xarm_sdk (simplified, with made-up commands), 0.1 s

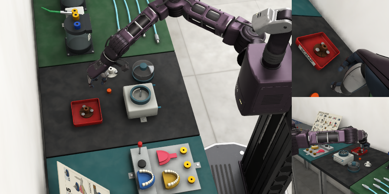R 623 -182 63, 1 0 -100, 95 31 1, 17, tips 12 19 104, 13 60 105, 6 38 60, -8 34 52, -18 33 47. Base. Camera 592 980 1566, -8 -58 -81, -100 9 3
arm.set_servo_cartesian([622.7, -182.2, 63.5, 179.5, -0.1, 108.1])
arm.set_gripper_position(179)
arm.move_thumb(12.3, 19.2, 104.3)
arm.move_index(12.8, 60.1, 105.5)
arm.move_middle(5.6, 37.5, 59.5)
arm.move_ring(-8.2, 34.0, 52.3)
arm.move_little(-18.3, 33.2, 46.8)
base.move(0.0, 0.0, 0.0)

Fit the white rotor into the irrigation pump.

arm.set_servo_cartesian([591.7, -239.7, 67.6, 179.9, -0.2, 108.2])
arm.set_gripper_position(185)
arm.move_thumb(12.4, 19.0, 104.3)
arm.move_index(12.9, 60.2, 105.5)
arm.move_middle(5.6, 37.5, 60.9)
arm.move_ring(-8.2, 34.2, 54.4)
arm.move_little(-18.3, 34.0, 49.1)
